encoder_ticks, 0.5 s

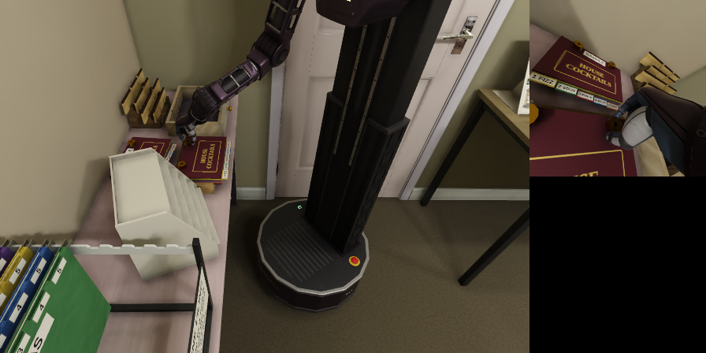R joints 1 15 -12 77 -23 -69 86, 403 -293 815, 0 0 -100, 41 -91 0, 13, tips 10 21 104, 13 56 104, 6 36 59, -8 33 53, -18 33 47. Torso joints 870. Base. Camera 687 509 1466, -43 -56 -70, -81 58 3
2064,2218,1915,2930,1789,1259,3022,13,10,21,104,13,56,104,6,36,59,-8,33,53,-18,33,47,870,0,0,2048

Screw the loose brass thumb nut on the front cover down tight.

2062,2531,1638,2964,2153,1706,2596,14,11,20,104,13,56,104,6,37,60,-8,33,53,-18,33,48,869,0,0,2048
